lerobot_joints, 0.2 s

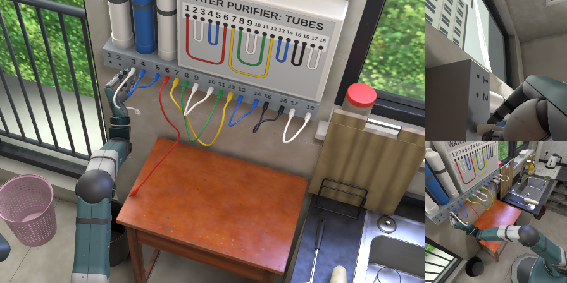R joints -22 41 89 -90 -63, 735 242 428, 87 -23 44, -16 70 69, 1, tips 13 35 124, 16 57 126, 6 45 63. Torso joints 513. Base. Camera -333 -455 1649, 59 22 -78, 40 -91 4
{"j1.pos": -21.5, "j2.pos": 41.0, "j3.pos": 89.1, "j4.pos": -90.1, "j5.pos": -62.9, "grip.pos": 1, "thumb_x.pos": 12.7, "thumb_y.pos": 35.1, "thumb_z.pos": 123.8, "index_x.pos": 16.1, "index_y.pos": 57.5, "index_z.pos": 125.7, "middle_x.pos": 6.1, "middle_y.pos": 45.3, "middle_z.pos": 63.0, "t1.pos": 513.4, "forward.pos": 0.0, "left.pos": 0.0, "turn_left.pos": 0.0}

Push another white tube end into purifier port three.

{"j1.pos": -21.2, "j2.pos": 42.4, "j3.pos": 87.0, "j4.pos": -88.9, "j5.pos": -62.6, "grip.pos": 0, "thumb_x.pos": 19.4, "thumb_y.pos": 68.2, "thumb_z.pos": 107.7, "index_x.pos": 23.0, "index_y.pos": 22.3, "index_z.pos": 105.6, "middle_x.pos": 6.0, "middle_y.pos": 45.4, "middle_z.pos": 63.2, "t1.pos": 513.4, "forward.pos": -0.1, "left.pos": 0.0, "turn_left.pos": 0.0}
